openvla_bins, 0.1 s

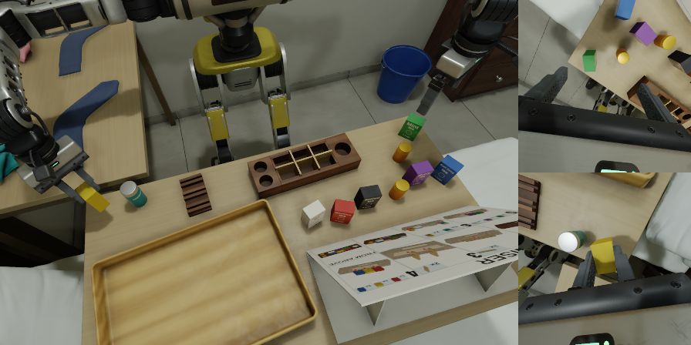R -386 43 661, 25 63 73, -63 68 -37, 28. L 401 -173 657, 5 51 86, -76 58 -30, 110. Base. Camera 1471, -5 -51 -86

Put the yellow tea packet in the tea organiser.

144 121 123 127 123 119 42 128 128 128 128 128 128 255 128 128 128
